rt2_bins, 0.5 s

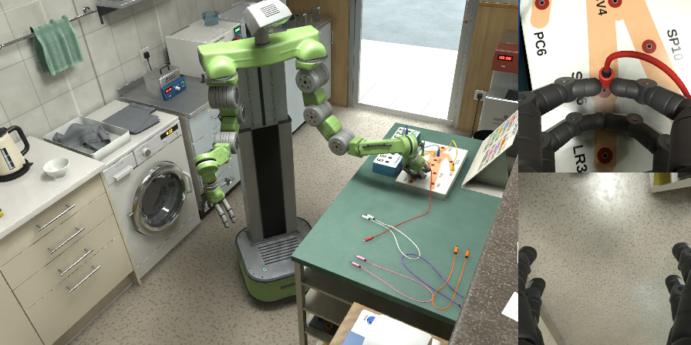R 397 -342 911, -2 3 -100, 87 48 0, 126, tips 18 -74 147, 18 74 147, -18 74 147, -18 -74 147. L 386 572 851, -24 46 -85, 88 47 0, 6, tips 19 11 131, 18 -11 131, -18 -6 131, -18 6 131. Base. Camera 1850 -468 2111, -80 17 -57, 27 96 -9

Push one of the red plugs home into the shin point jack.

0 128 128 128 128 128 128 0 128 128 128 128 128 128 128 128 128 128 128 128 129 124 128 122 125 128 255 128 128 128 128 128 128 128 128 128 128 128 128 128 128 128
